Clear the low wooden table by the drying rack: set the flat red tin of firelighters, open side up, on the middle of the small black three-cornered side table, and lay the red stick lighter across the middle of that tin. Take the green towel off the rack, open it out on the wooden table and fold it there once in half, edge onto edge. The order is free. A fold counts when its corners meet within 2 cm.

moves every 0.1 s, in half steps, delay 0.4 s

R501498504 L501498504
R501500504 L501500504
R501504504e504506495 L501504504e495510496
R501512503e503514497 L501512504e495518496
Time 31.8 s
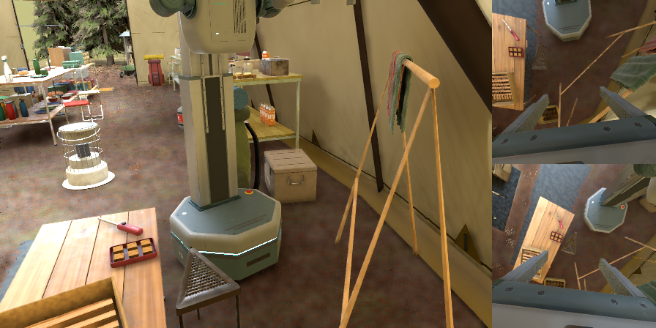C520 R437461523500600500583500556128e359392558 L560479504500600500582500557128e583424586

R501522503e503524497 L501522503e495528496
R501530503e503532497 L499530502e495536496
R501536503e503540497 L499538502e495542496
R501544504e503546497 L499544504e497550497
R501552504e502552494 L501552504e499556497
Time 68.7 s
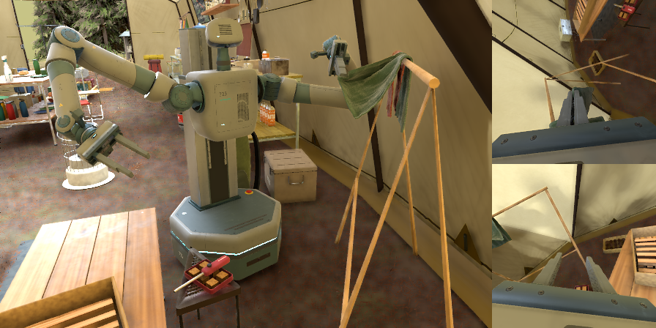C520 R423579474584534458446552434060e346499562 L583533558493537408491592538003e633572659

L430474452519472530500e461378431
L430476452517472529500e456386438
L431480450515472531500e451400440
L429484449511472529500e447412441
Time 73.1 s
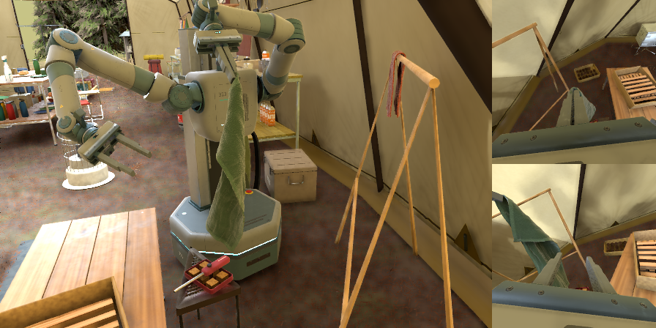C520 R425578475585531458448550431060e344500562 L492525489533567433410501456003e540498579

R544474530465484490500
R544474532465486490500
R544476532465486490500
R544476532467484491500
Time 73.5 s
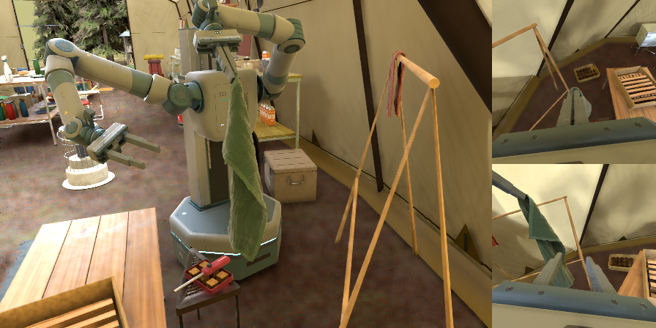C520 R432575479590519461457538418060e339507564 L492526489533567433410501456003e540498579

R542476532467484491500e495542477
R540478531469484491500
R537480528471486492500
R530482523475490491500 L501496504
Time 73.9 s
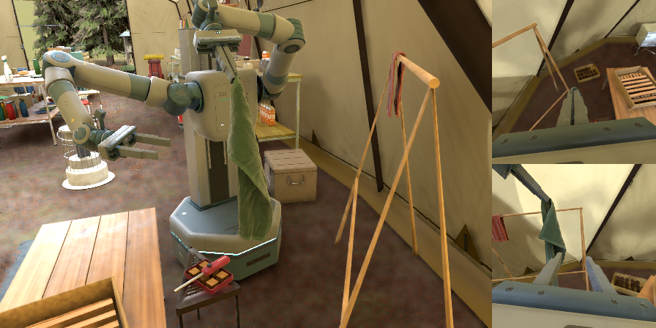C520 R439571484594507465465524410060e335517564 L492525489533567433410501456003e540498579

R523486519483492494500
R513490511489496496500
R506494506
hold
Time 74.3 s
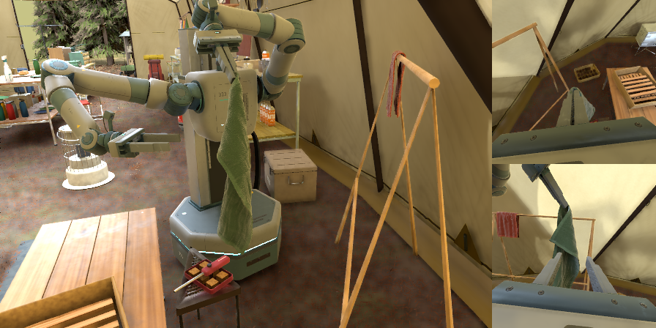C520 R446567489597495475475506403060e334524560 L492525489533567433410501456003e540498579

hold
hold
hold
R501498503
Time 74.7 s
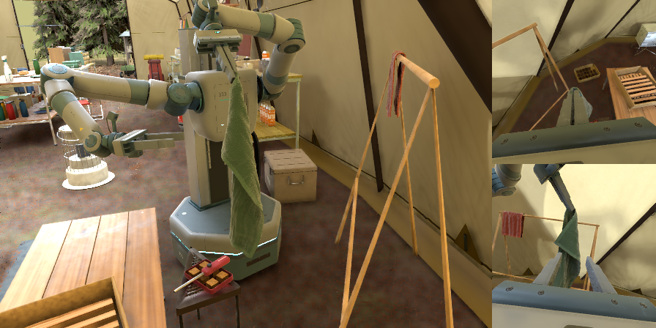C520 R449566491597491478478500402060e334527559 L492525489533567433410501456003e540498579

hold
hold
hold
R501496503
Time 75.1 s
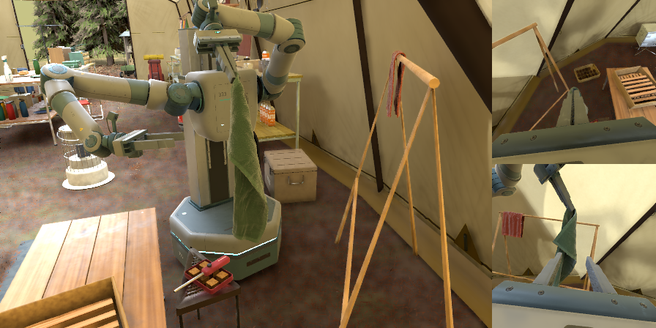C520 R449566491597491478478500402060e334527559 L492525489534567433410501456003e540498579

hold
hold
hold
hold
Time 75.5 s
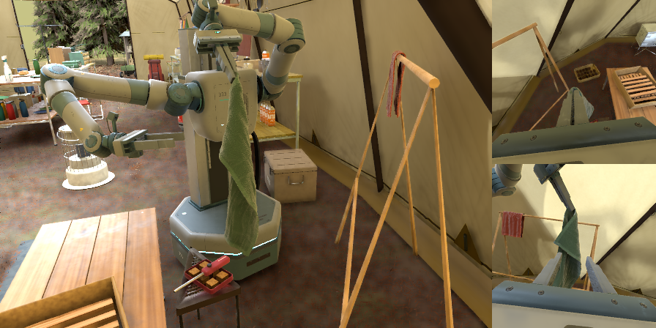C520 R449566491597491478478500402060e334527559 L492525489533567433410501456003e540498579

hold
hold
hold
hold
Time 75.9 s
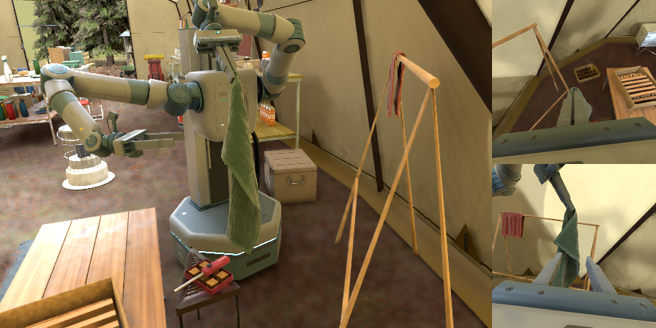C520 R449566491597491478478500402060e334527559 L492525489533567433410501456003e540498579

hold
hold
hold
hold
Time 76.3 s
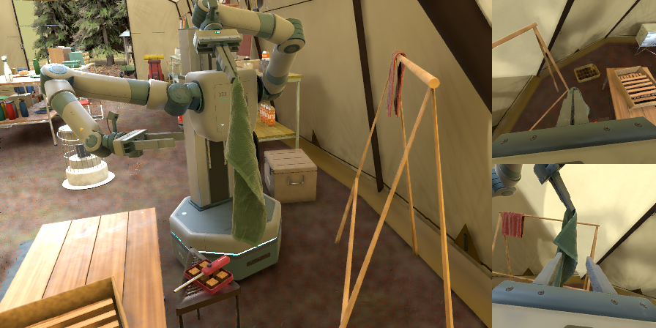C520 R449566491597491478478500402060e334527559 L492525489533567433410501456003e540498579

hold
hold
hold
hold
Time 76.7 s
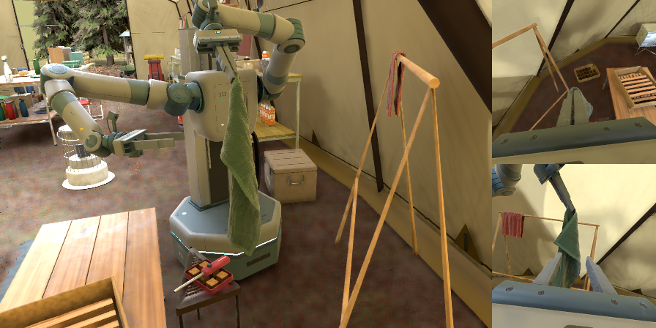C520 R449566491597491478478500402060e334527559 L492525489533567433410501456003e540498579

hold
hold
hold
hold
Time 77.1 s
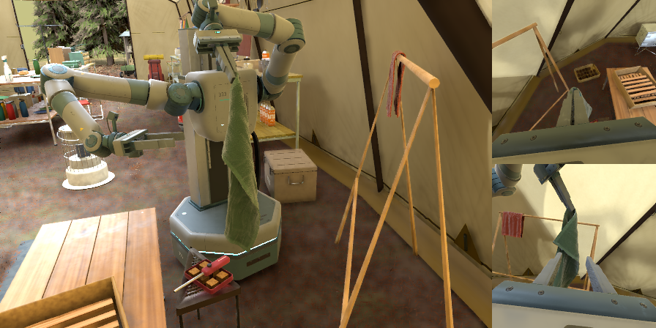C520 R449566491597491478478500402060e334527559 L492525489533567433410501456003e540498579

hold
hold
hold
hold
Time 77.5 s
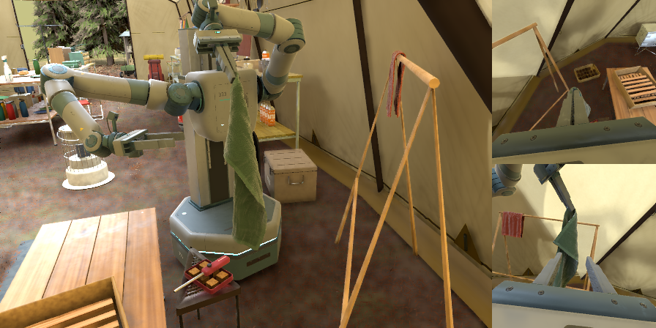C520 R449566491597491478478500402060e334527559 L492525489533567433410501456003e540498579

hold
hold
hold
hold
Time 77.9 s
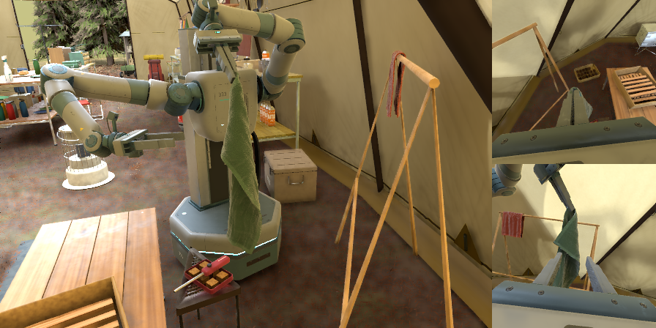C520 R449566491597491478478500402060e334527559 L492525489533567433410501456003e540498579

hold
hold
hold
hold
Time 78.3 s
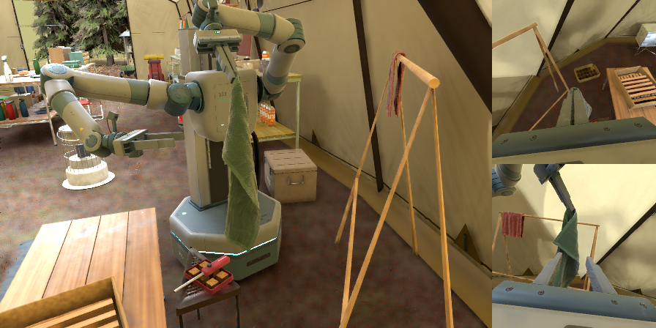C520 R449566491597491478478500402060e334527559 L492525489533567433410501456003e540498579

hold
hold
hold
hold
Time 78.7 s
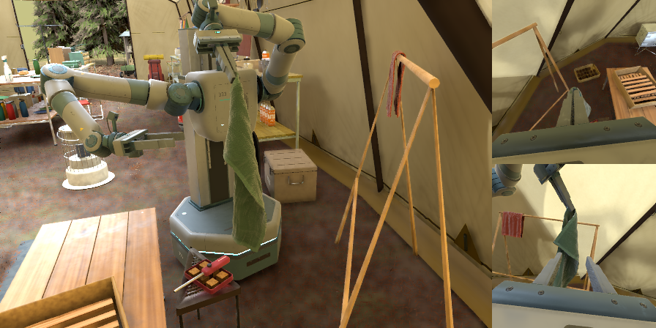C520 R449566491597491478478500402060e334527559 L492525489533567433410501456003e540498579

hold
hold
hold
hold
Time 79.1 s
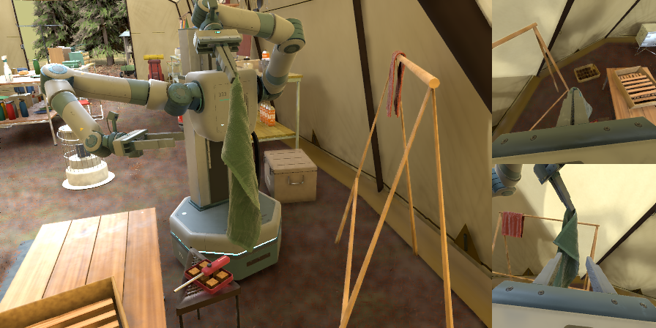C520 R449566491597491478478500402060e334527559 L492525489533567433410501456003e540498579

hold
hold
hold
hold
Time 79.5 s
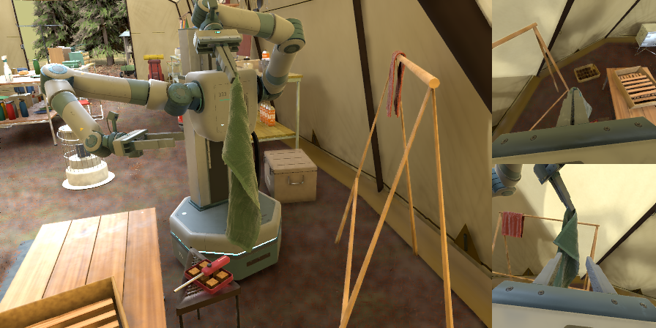C520 R449566491597491478478500402060e334527559 L492525489533567433410501456003e540498579

hold
hold
hold
hold
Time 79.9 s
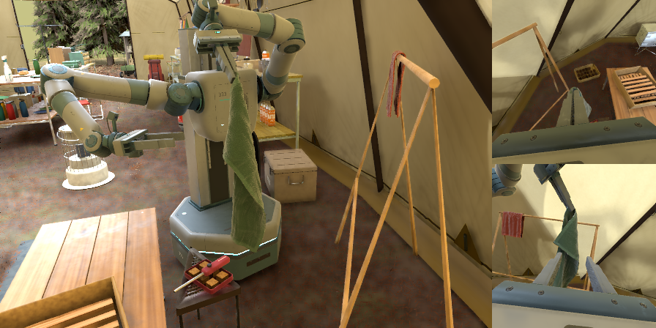C520 R449566491597491478478500402060e334527559 L492525489533567433410501456003e540498579

hold
hold
hold
hold
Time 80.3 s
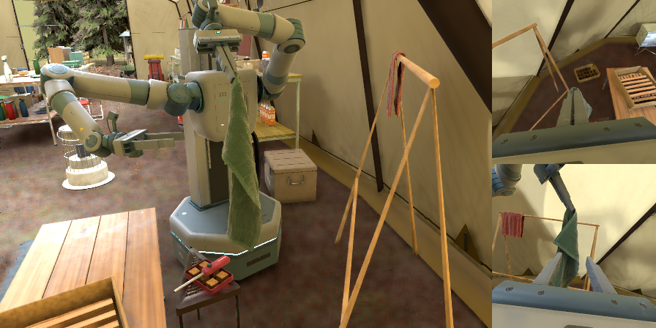C520 R449566491597491478478500402060e334527559 L492525489533567433410501456003e540498579

hold
hold
hold
hold
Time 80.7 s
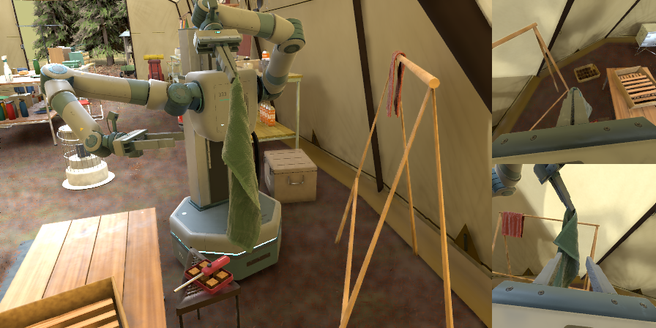C520 R449566491597491478478500402060e334527559 L492525489533567433410501456003e540498579

hold
hold
hold
hold
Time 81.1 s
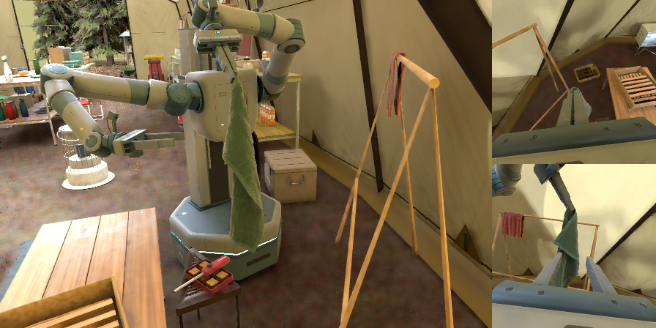C520 R449566491597491478478500402060e334527559 L492525489533567433410501456003e540498579

hold
hold
hold
hold
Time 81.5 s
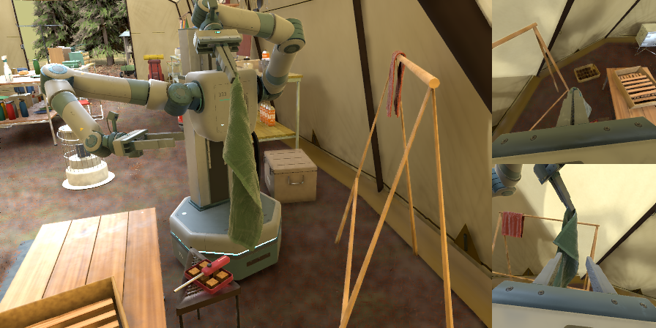C520 R449566491597491478478500402060e334527559 L492525489533567433410501456003e540498579

hold
hold
hold
hold
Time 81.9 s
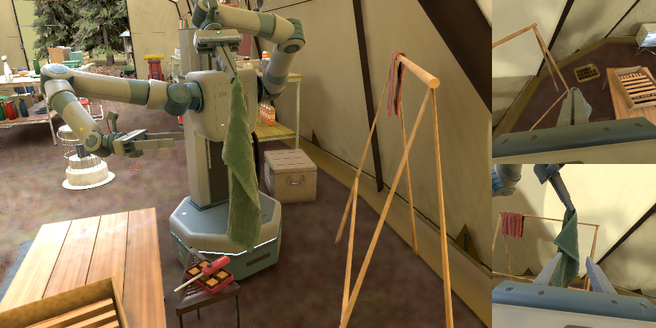C520 R449566491597491478478500402060e334527559 L492525489533567433410501456003e540498579

hold
hold
hold
hold
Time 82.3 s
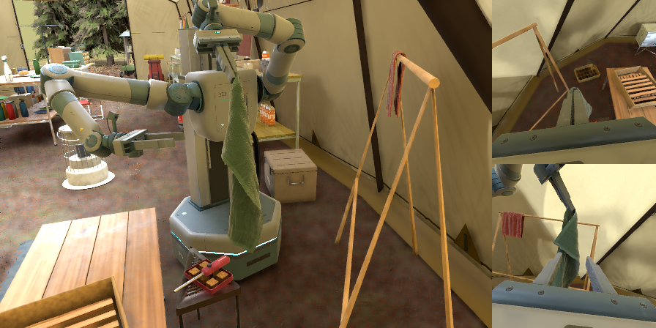C520 R449566491597491478478500402060e334527559 L492525489533567433410501456003e540498579

hold
hold
hold
hold
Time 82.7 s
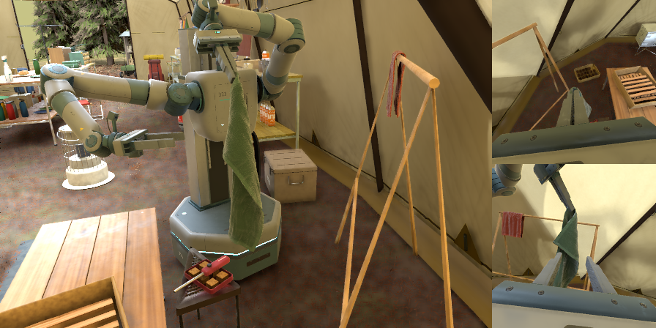C520 R449566491597491478478500402060e334527559 L492525489533567433410501456003e540498579

hold
hold
hold
hold
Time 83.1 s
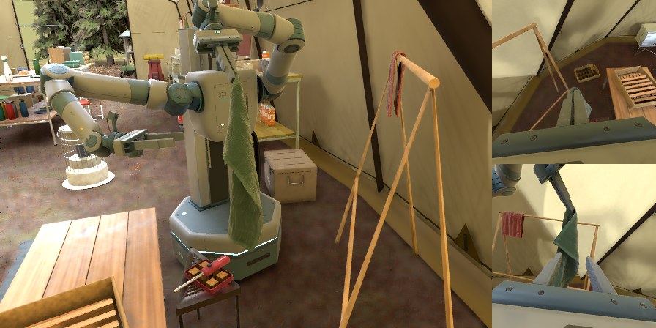C520 R449566491597491478478500402060e334527559 L492525489533567433410501456003e540498579

R501498503 L501498503
R507498505 L507498505499494504500
R513498507500498500500 L515498505500490506500
R519498507 L523498506501484509500
R523500508 L529498508502482511500e497492503
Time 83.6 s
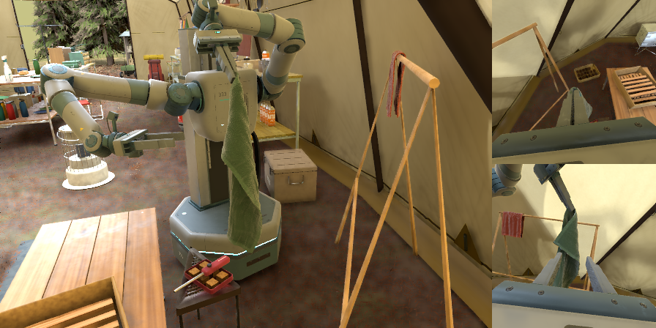C520 R449566491597491478478500402060e334527559 L492525489533567433410501456003e540498579

R527500507499498502500 L533500509504476514500e494484511
R530500511 L538498511504472514500e496484511
R537498511500496500500 L545498511505468517500e498494506
R540500512 L551498512504466518500e501492504
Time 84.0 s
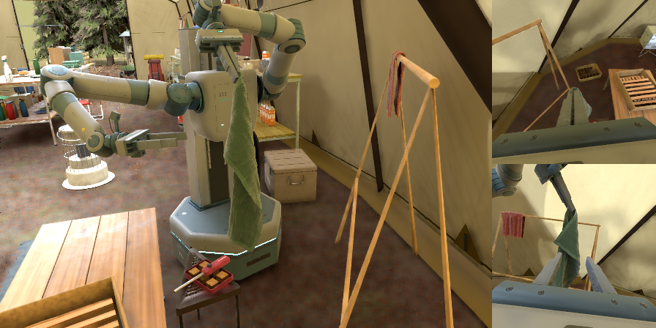C520 R451566491597491479479500402060e334528558 L495525489535568436413497450003e540498579

R545500511500496500500 L553498512505464521500e501488509
R547500512 L555498513505462523500e502490507
R546500514500496500500 L554498515505460523500e501494504
R547502512 L554500515505460523500e498492506
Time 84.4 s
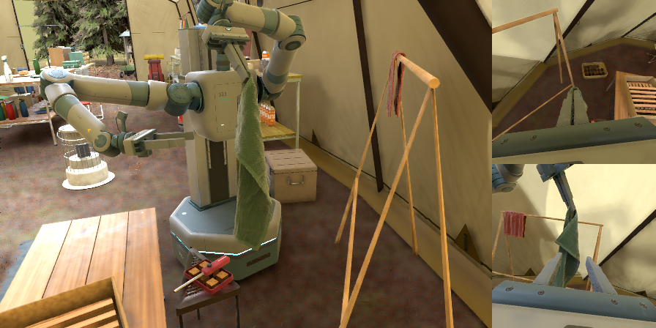C520 R457566493598491480480500402060e334531556 L502526491539573444424491436003e540495581

R547500512500496500500 L554500515505460521500e498494506
R546500514 L552498514505462521500
R544500513500496500500 L550498513503462520500
R540500512 L547498512503464520500
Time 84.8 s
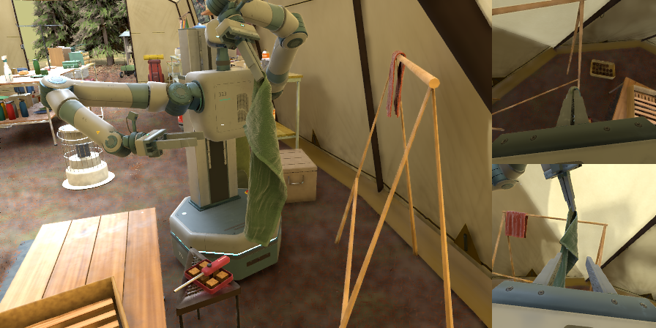C520 R465567494598491482482500402060e335536551 L511526492540580456442484420003e541493582

R537500511 L543500511505468517500e498506499
R533500509499498502500 L537498511504472514500e495500502
R528500510 L530498511502476511500e495498502
R523498508500498500500 L526496509502480511500e496504499
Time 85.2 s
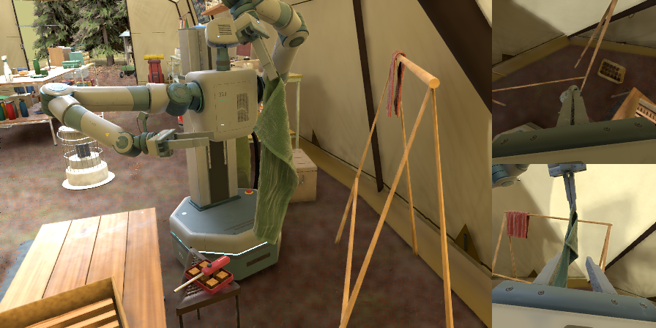C520 R473567496598491484484500401060e337542546 L520526494538587467465481408003e542493583

R519498507 L523498508501484509500e498506495
R515498505500498500500 L517498506502488507500e497508497
L509498505501492504500
R505498504
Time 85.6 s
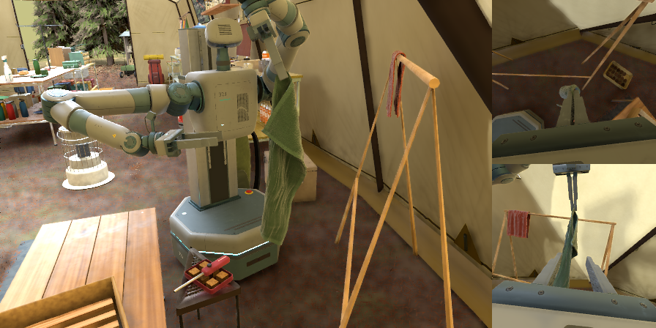C520 R478568497599492486486500401060e339547543 L527526495535590475483480404003e543492583

hold
hold
L501498503
hold
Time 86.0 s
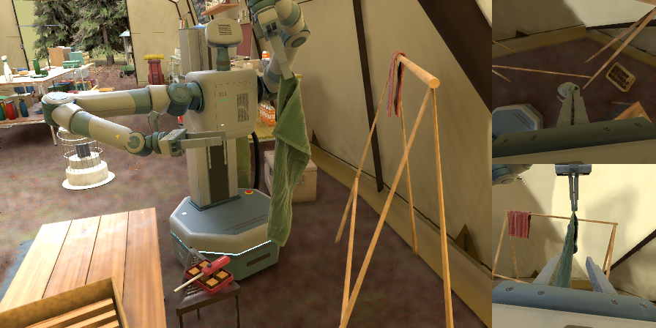C520 R481568498599492487487500401060e340549541 L529526496532592479490481402003e543493583

hold
hold
hold
hold
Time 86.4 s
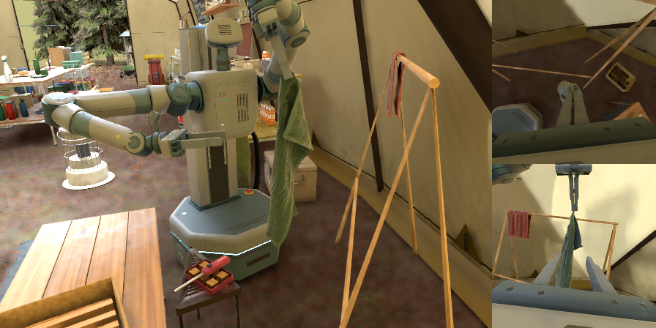C520 R481568498599492487487500401060e340549541 L529526496532592479490481402003e543493583

hold
hold
hold
hold
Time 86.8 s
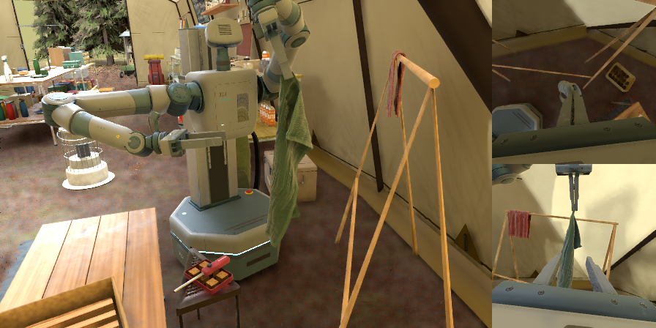C520 R481568498599492487487500401060e340549541 L529526496532592479490481402003e543493583

hold
hold
hold
hold
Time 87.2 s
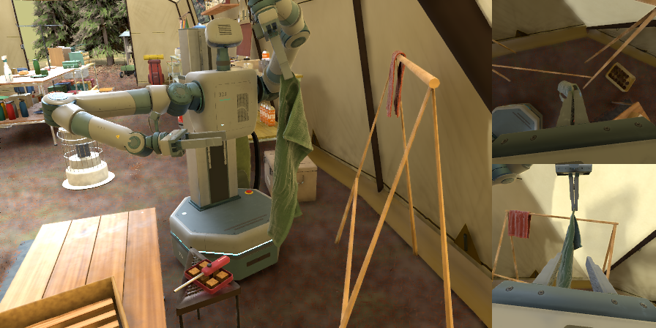C520 R481568498599492487487500401060e340549541 L529526496532592479490481402003e543493583

hold
hold
hold
hold
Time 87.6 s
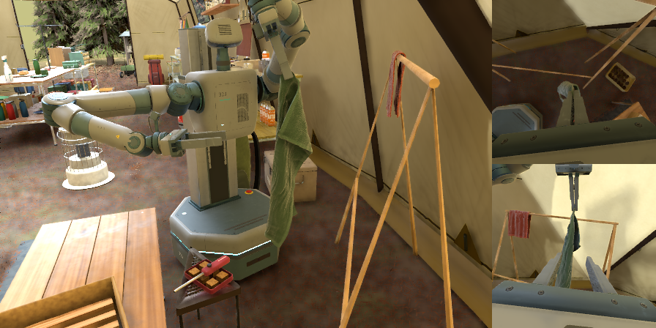C520 R481568498599492487487500401060e340549541 L529526496532592479490481402003e543493583

hold
hold
hold
hold
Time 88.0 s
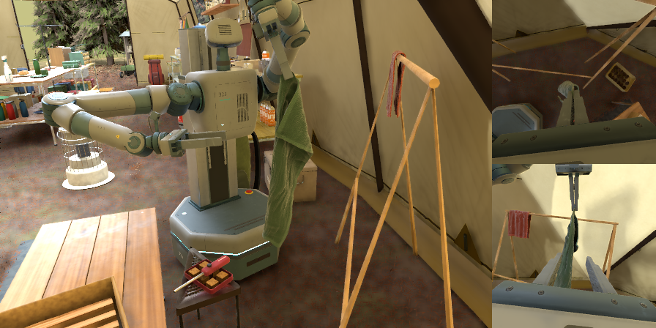C520 R481568498599492487487500401060e340549541 L529526496532592479490481402003e543493583

hold
hold
hold
hold
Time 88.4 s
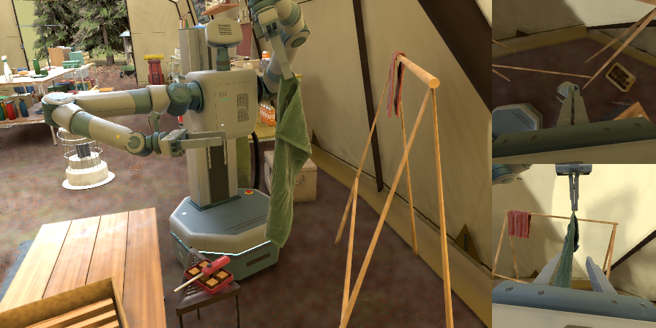C520 R481568498599492487487500401060e340549541 L529526496532592479490481402003e543493583

hold
hold
hold
hold
